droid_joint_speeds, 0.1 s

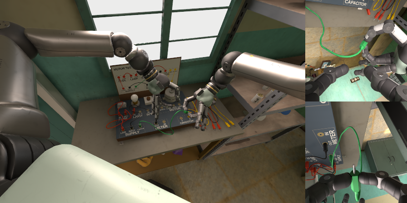R joints 97 14 -111 69 -69 58 -69, 497 0 193, -56 44 -70, -73 -66 18, 9, tips 0 -15 129, 23 98 133, 0 11 131, -23 96 135. L joints 108 55 -109 118 -40 26 -63, 476 72 271, -3 -69 -73, 68 -55 49, 22, tips 0 21 145, 23 -103 129, 0 -19 147, -23 -99 132. Torso joints 781. Base. Head 22 50. Camera 127 30 683, 59 24 -77, 38 -93 0

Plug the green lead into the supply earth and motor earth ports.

[-0.16, -0.23, -0.04, -0.46, -0.07, 0.68, 0.09, 1.00, 0.000, 0.000, 0.000, 0.000, 0.000, 0.000, 0.000, 0.000, 0.000, 0.000, 0.000, 0.000, 0.00, 0.00, 0.00, 0.00, 0.00, 0.00, 0.00, 0.83, 0.000, 0.000, 0.000, 0.000, 0.000, 0.000, 0.000, 0.000, 0.000, 0.000, 0.000, 0.000, -0.001, 0.000, 0.000, 0.00, 0.00, 0.00]
